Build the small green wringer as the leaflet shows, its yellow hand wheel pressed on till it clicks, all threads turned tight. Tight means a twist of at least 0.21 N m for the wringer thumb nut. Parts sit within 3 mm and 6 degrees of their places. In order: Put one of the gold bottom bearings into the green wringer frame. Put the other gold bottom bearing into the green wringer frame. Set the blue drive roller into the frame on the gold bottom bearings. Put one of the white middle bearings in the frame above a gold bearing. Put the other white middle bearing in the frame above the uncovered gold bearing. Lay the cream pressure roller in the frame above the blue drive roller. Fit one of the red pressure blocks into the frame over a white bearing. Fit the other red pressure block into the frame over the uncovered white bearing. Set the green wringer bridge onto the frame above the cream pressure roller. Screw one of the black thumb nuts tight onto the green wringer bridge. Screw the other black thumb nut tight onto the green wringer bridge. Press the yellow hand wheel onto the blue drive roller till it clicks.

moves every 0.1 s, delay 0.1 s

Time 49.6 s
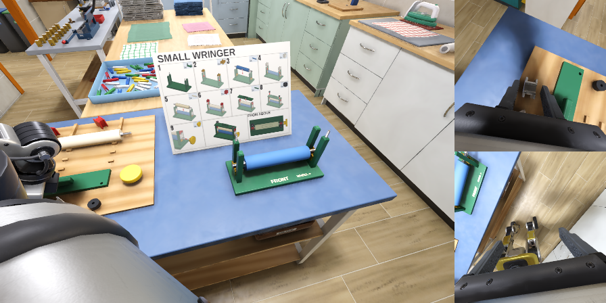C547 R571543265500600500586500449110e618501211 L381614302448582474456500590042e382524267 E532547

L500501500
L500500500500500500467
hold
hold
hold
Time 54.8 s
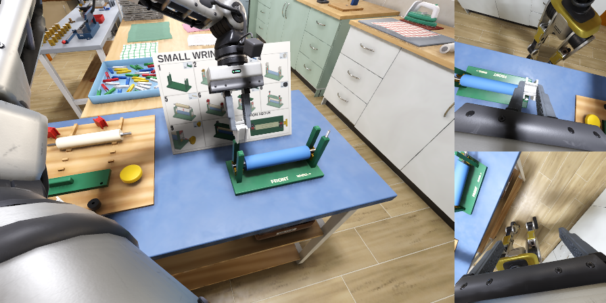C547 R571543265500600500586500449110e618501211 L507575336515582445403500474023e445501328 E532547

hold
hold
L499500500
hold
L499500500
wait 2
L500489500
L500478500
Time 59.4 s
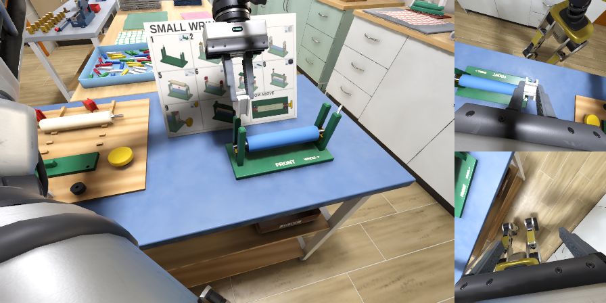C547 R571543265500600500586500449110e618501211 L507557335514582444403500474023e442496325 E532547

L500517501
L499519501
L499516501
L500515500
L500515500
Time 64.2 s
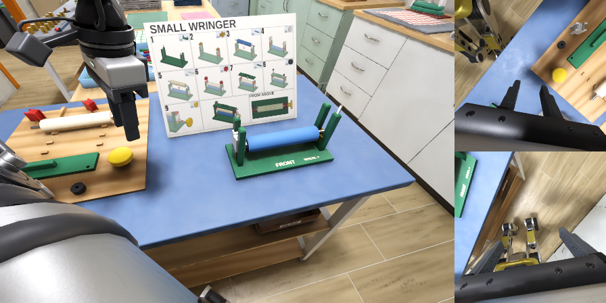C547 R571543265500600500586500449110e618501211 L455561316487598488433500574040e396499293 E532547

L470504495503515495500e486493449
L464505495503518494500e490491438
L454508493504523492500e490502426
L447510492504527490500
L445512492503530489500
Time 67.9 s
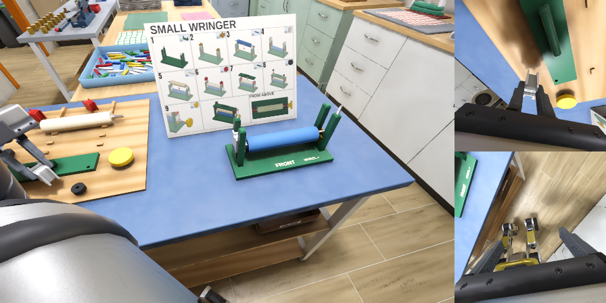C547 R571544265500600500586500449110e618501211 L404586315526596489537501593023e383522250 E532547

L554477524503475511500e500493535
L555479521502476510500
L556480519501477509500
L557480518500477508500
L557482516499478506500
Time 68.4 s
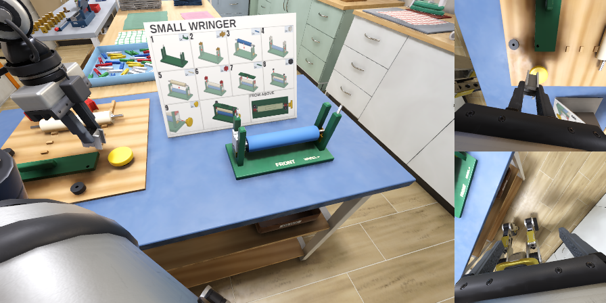C547 R571543265500600500586500449110e618501211 L432573328507600500494500600023e383518271 E532547

L555483515499479505500
L554484514499480504500
L555485513499480503500e554538572
L554486512499481502500e554519557
L551486511499482501500e550499543
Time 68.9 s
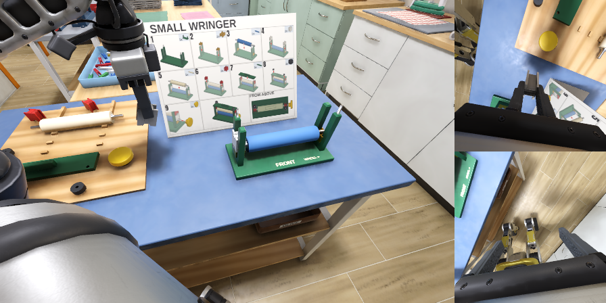C547 R571543265500600500586500449110e618501211 L461564336498600499457500591023e400535311 E532547

L550487510500483500500e545488533
Re500501500 L554487510501481500500e546481527
L560487511501479499500e548474523
L563487512502479497500e548467517
L564488513504479496500e546462510
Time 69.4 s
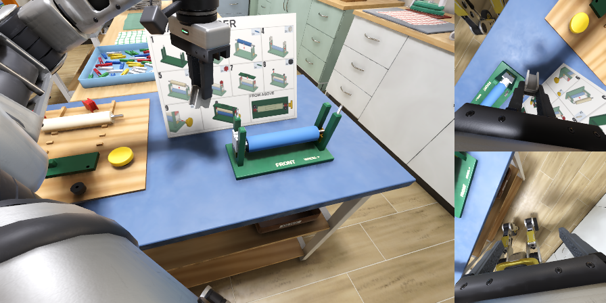C547 R571543265500600500586500449110e618501211 L490557343497600497429500571023e426529330 E532547

L564489512506478496500e549471507
L565490512507477495500e554482505
L566492511508477495500e556487501
L565494511510476495500
L565496510511476496500
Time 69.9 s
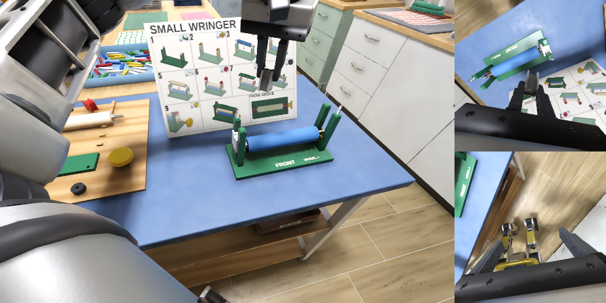C547 R571544265500600500586500449110e618501211 L524551350502600508407499536023e454515334 E532547

L565499509512475497500
L562506505513473498500
L556513501512473499500
L539519497509478500500
L521521494505484500500
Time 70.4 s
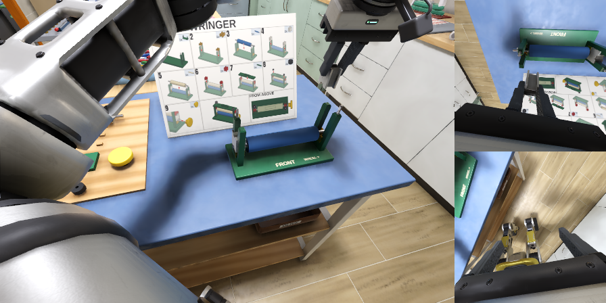C547 R571543265500600500586500449110e618501211 L556552354496595530401499489023e489511325 E532547

L508515496502491499500
hold
hold
hold
hold
hold
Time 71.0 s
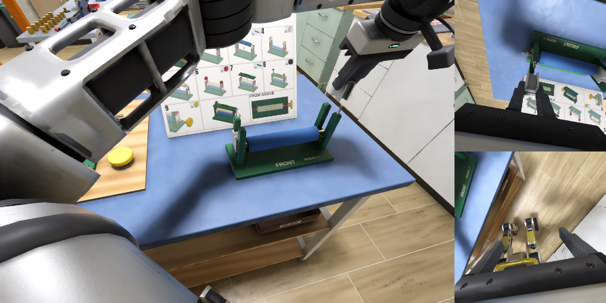C547 R571543265500600500586500449110e618501211 L562558352491594533403500474023e496514321 E532547

L500509499499501500500
L500518498
L500520499
L499516500
L499514500
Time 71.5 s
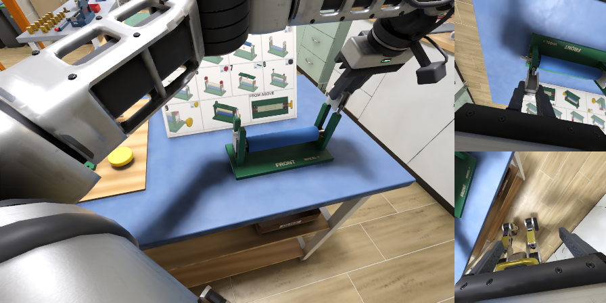C547 R571543265500600500586500449110e618501211 L562564352491594532403500475023e496517322 E532547

L500515500
L500519500
L500522500
L500522500
L500522499
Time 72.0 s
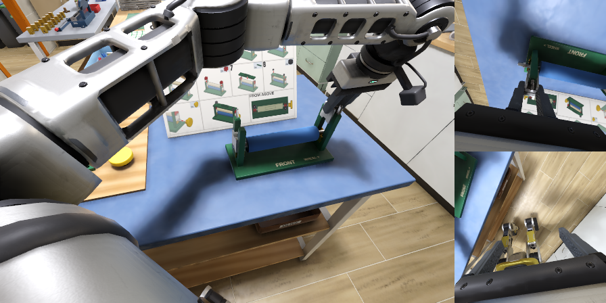C547 R571543265500600500586500449110e618501211 L562574352491594532403500475023e495522324 E532547

L500520500
L500518500
L500514500
L500510499
L500505500
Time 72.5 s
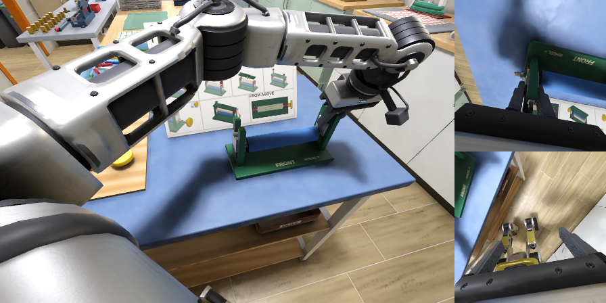C547 R571543265500600500586500449110e618501211 L562584352491594532403500475023e495527324 E532547

hold
hold
L500501500500500500510
L500501500500500500508
hold
hold
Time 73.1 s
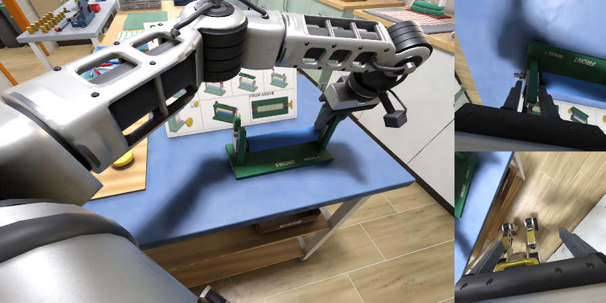C547 R571543265500600500586500449110e618501211 L562584352492594533403500475032e495527325 E532547

hold
hold
L500487500
L500473500
L500460500500499500500
L496455501499497500506
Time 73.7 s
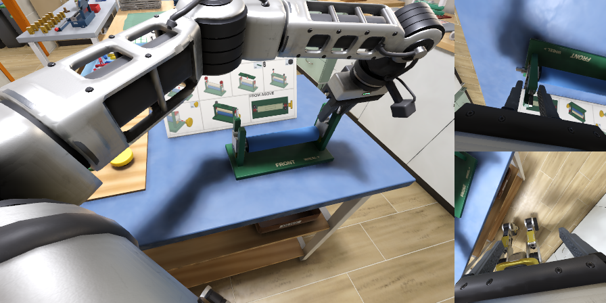C547 R571543265500600500586500449110e618501211 L562577352492594532403500475031e495525324 E532547

L481454502498491500500
L462458504497485499503
L447469506496483499500
L439481507496483499500e447483518
L436490507497483499500e442485515
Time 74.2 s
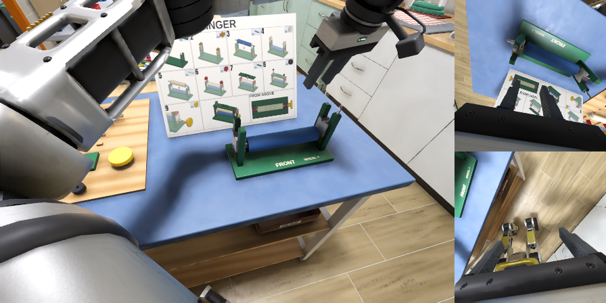C547 R571543265500600500586500449110e618501211 L545556353487596526411500455040e484514328 E532547

L434494507497483499505e439485509
L434499507497484499500e439490505
L434501507497485498500
L434503507497486498500
L434504507497486498504
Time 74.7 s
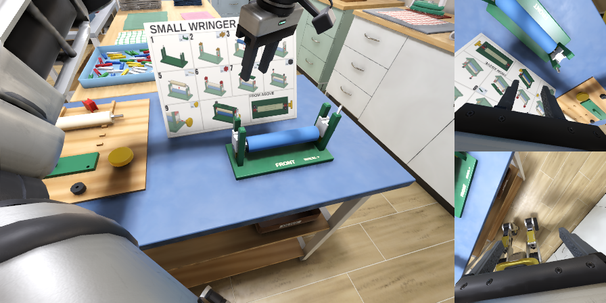C547 R571543265500600500586500449110e618501211 L510554356484597517428501431045e452508332 E532547

L435505507497485499500
L436506507497486498500
L436507507498486498500
L436508508498486498504
L436509508498486498500
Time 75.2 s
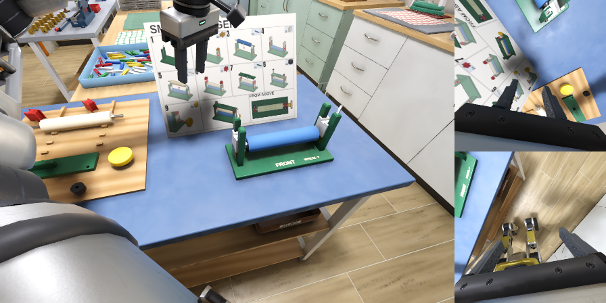C547 R571543265500600500586500449110e618501211 L476557359485599509448500415053e422515326 E532547

L437509507499487498500
L437510507499487498500
L437510507499486498504
L437512508499486498500
L437512508499486498500
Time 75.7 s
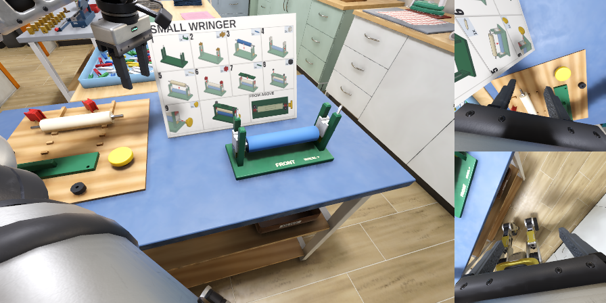C547 R571543265500600500586500449110e618501211 L442562363489599503471500404057e401526312 E532547

L437513508499486498500
L438514508500485497500
L439515508500485497500
L439516508500485497500
L441518508500484497500e495508491
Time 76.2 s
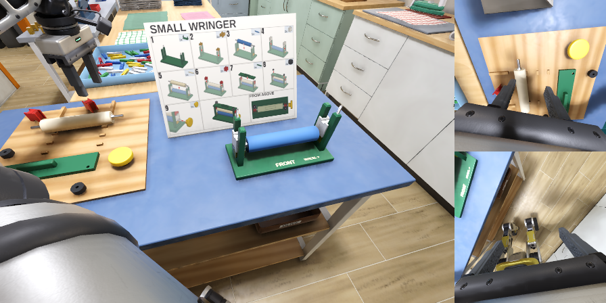C547 R571543265500600500586500449110e618501211 L408570366494600499498499400057e392533300 E532547

L445519507501483497500
L459518506501484498500
L474515504501487498500
L488509503501493499500
hold
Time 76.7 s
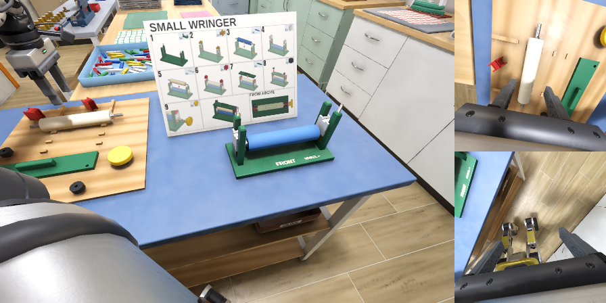C547 R571542265500600500586500449110e618500211 L386578368500600500524500403057e390534297 E532547

hold
hold
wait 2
L501500501
hold
L501500500
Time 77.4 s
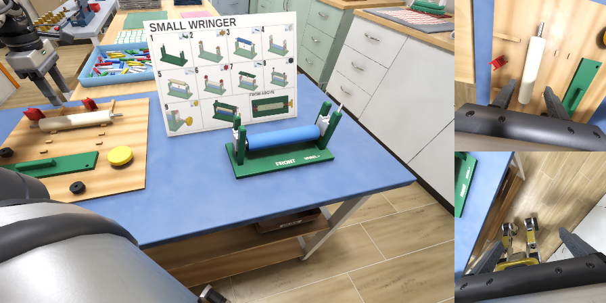C547 R571542265500600500586500449110e618500211 L386578369500600500525500403057e390534297 E532547

hold
hold
L499512500499499500500
L499524500
L498531499
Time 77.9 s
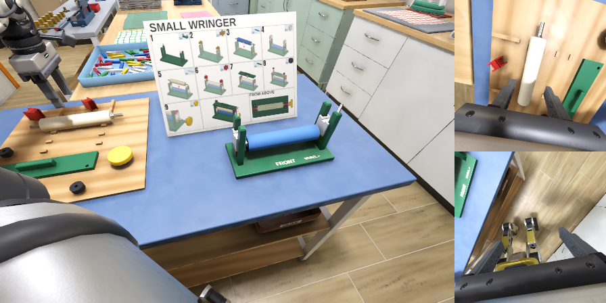C547 R571542265500600500586500449110e618500211 L386581369500600499525499403057e390534298 E532547

L499532499
L499531499
L499527500
L500521500501500499500
L500515500
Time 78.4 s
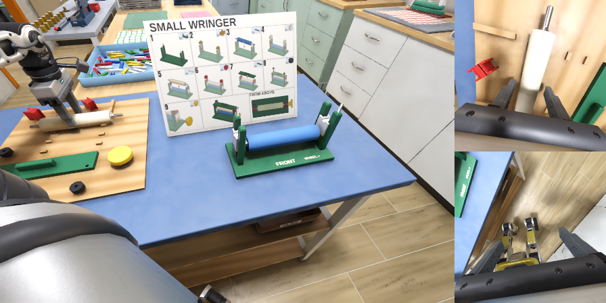C547 R571542265500600500586500449110e618500211 L385597368500600499526499403057e390535297 E532547

L500508500500500500500
L500503500
hold
L500500500500500500469
hold
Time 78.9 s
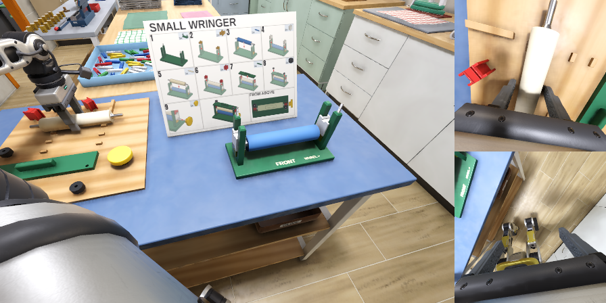C547 R571542265500600500586500449110e618500211 L385600368500600499526499403052e390535297 E532547

hold
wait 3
L500488498501501500500
L502477495501505500500
L514470485500518500500
L528469476500530500500e490508477
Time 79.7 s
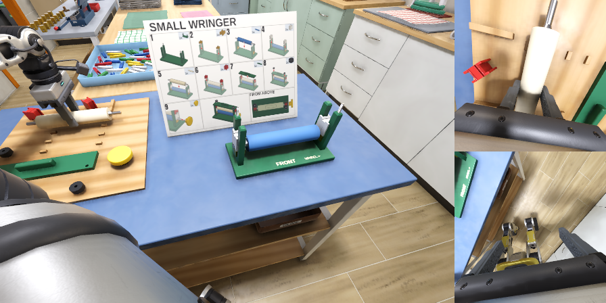C547 R571542265500600500586500449110e618500211 L386596367500600500523500403039e389535295 E532547

L541469473500535500500e491508479
L550471476500536500500e496505490
L556474479499536500500
L558476482499534499500
L559477483500533499500
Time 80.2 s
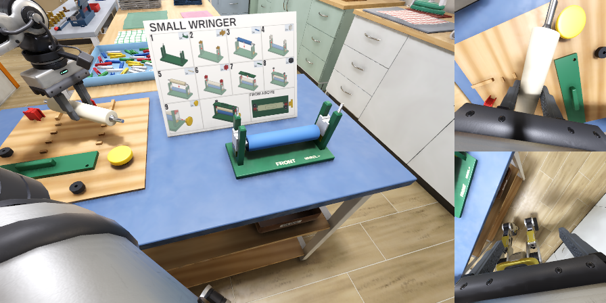C547 R571542265500600500586500449110e618500211 L407581356499600501463500407039e386538288 E532547

L560478484500532500500
L562479486499532500500
L562480487499532500500
L562480488499531499500
L562481488500531499500
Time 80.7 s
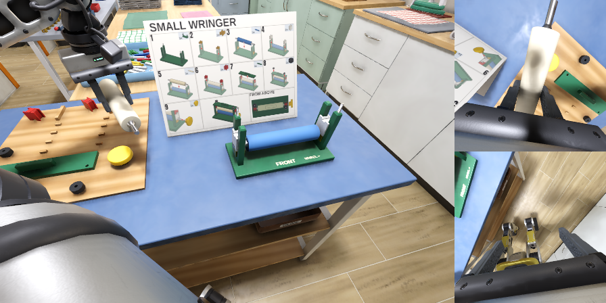C547 R571542265500600500586500449110e618500211 L439570348499600500417500444039e391533298 E532547

L563483489500531500500
L563484489500531500500e535479536
L563484490499531499500
L562484491500531499500
L563487492500532500500
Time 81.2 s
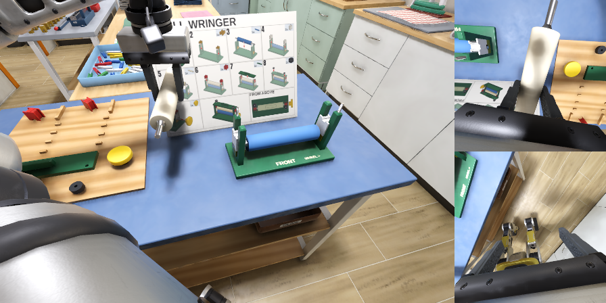C547 R571542265500600500586500449110e618500211 L472561343500600500400500498039e407524317 E532547

L563488493500532500500
L563490494500533500500
L563492495500534499500e557485516
L564495497500535499500
L563499499500536499500
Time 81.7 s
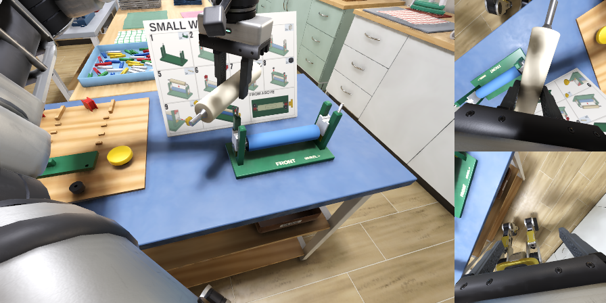C547 R571542265500600500586500449110e618500211 L506556340499600500417500556039e436515331 E532547

L558507502501537499500
L549513506501535499500
L533517509500528500500
L517518510500519500500
L506512507501509499500
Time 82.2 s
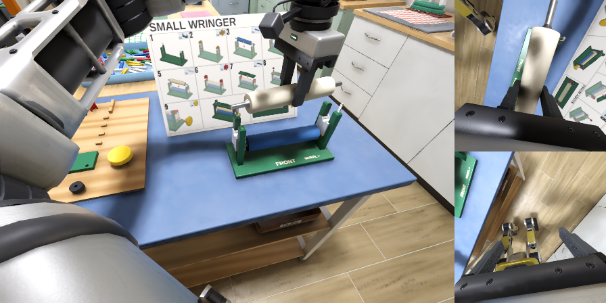C547 R571542265500600500586500449110e618500211 L533561342499600500466500594039e462517334 E532547

hold
L499498501500500500500
hold
hold
hold
